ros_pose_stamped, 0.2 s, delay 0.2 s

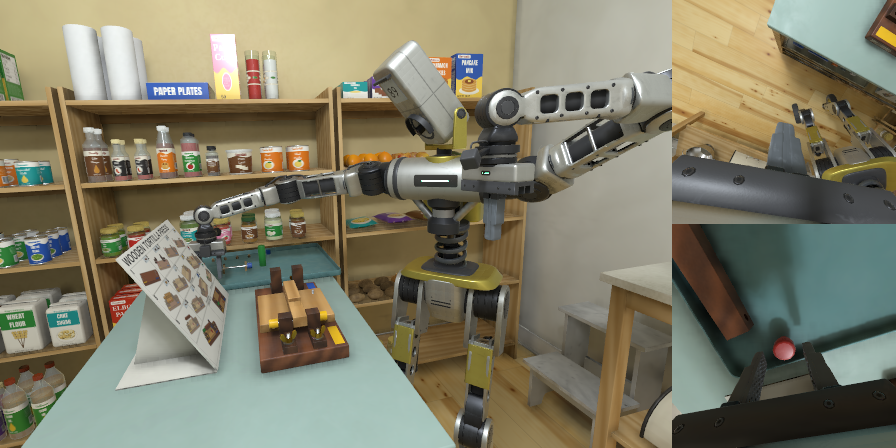R 367 -673 51, 0 0 -100, -69 72 0, 46. L 380 200 288, 0 0 -100, -48 -88 0, 0. Base. Camera 1028 321 439, -80 -57 -20, -57 82 -4
right_pose: {position: {x: 0.3666, y: -0.6729, z: 0.0514}, orientation: {x: -0.373, y: 0.928, z: 0.002, w: 0.000}}
right_gripper: {position: 0.0465}
left_pose: {position: {x: 0.3798, y: 0.1999, z: 0.2876}, orientation: {x: -0.969, y: 0.248, z: -0.001, w: 0.001}}
left_gripper: {position: 0.0000}
base: {forward: 0.0000, left: 0.0000, turn_left: 0.000}

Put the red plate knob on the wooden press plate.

right_pose: {position: {x: 0.3665, y: -0.6730, z: 0.0270}, orientation: {x: -0.369, y: 0.929, z: 0.000, w: -0.003}}
left_pose: {position: {x: 0.3796, y: 0.1998, z: 0.2877}, orientation: {x: -0.969, y: 0.248, z: -0.001, w: 0.001}}
